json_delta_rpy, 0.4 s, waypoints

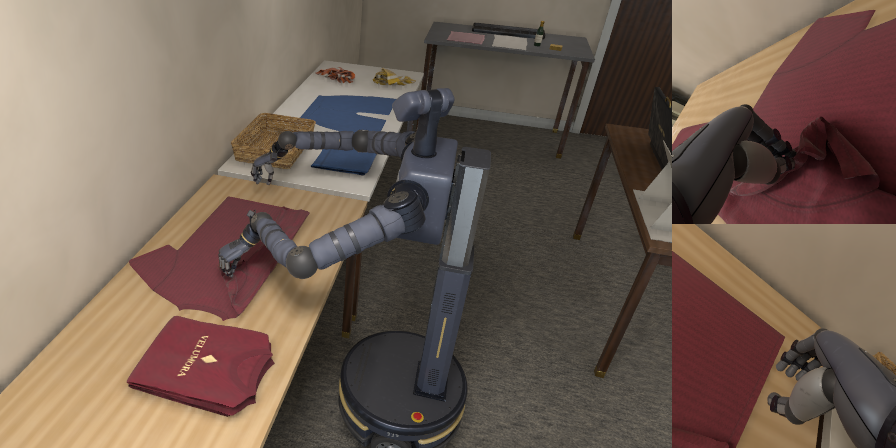R 700 -258 130, -1 0 -100, 100 -3 -1, 29, tips 15 24 124, 21 69 125, 4 69 125, -13 70 122, -28 71 109. L 641 226 48, 5 3 -100, -85 -52 -6, 0, tips 14 -41 125, 21 -50 125, 3 -47 125, -13 -47 121, -28 -49 110. Base. Camera -35 1577 1254, 18 -81 -56, -97 -25 4

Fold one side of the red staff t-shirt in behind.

{"right": {"position": {"x": 0.3, "y": -0.1, "z": 0.4}, "thumb": {"thumb_x": 0.1, "thumb_y": 0.1, "thumb_z": 0.0}, "index": {"index_x": 0.0, "index_y": 0.1, "index_z": 0.0}, "middle": {"middle_x": 0.0, "middle_y": 0.1, "middle_z": 0.0}, "ring": {"ring_x": -0.2, "ring_y": -0.4, "ring_z": -0.3}, "little": {"little_x": 0.1, "little_y": 0.1, "little_z": 0.0}}, "left": {"position": {"x": 24.7, "y": 8.4, "z": 16.0}, "rotation": {"roll": -4.4, "pitch": 7.0, "yaw": -4.1}, "thumb": {"thumb_x": 6.1, "thumb_y": -35.9, "thumb_z": -19.7}, "index": {"index_x": -2.2, "index_y": 21.9, "index_z": -11.0}, "middle": {"middle_x": 2.2, "middle_y": 10.3, "middle_z": -6.4}, "ring": {"ring_x": 0.0, "ring_y": -0.4, "ring_z": 0.0}, "little": {"little_x": 0.1, "little_y": 0.0, "little_z": 0.0}}}
